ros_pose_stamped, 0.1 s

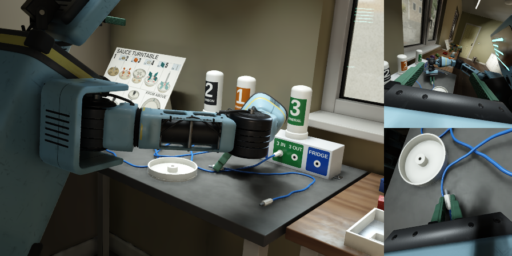R 520 -310 18, -32 44 -84, 91 39 -14, 13. L 431 50 413, 8 -99 -7, -100 -8 3, 110. Camera -562 -910 467, 81 52 -26, 56 -83 6
right_pose: {position: {x: 0.5198, y: -0.3101, z: 0.0178}, orientation: {x: -0.546, y: -0.788, z: -0.095, w: 0.269}}
right_gripper: {position: 0.0133}
left_pose: {position: {x: 0.4307, y: 0.0502, z: 0.4134}, orientation: {x: 0.544, y: -0.489, z: 0.493, w: 0.471}}
left_gripper: {position: 0.1100}

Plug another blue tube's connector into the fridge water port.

right_pose: {position: {x: 0.5202, y: -0.3094, z: 0.0225}, orientation: {x: -0.546, y: -0.788, z: -0.096, w: 0.268}}
right_gripper: {position: 0.0000}
left_pose: {position: {x: 0.4311, y: 0.0501, z: 0.4134}, orientation: {x: 0.544, y: -0.489, z: 0.493, w: 0.471}}
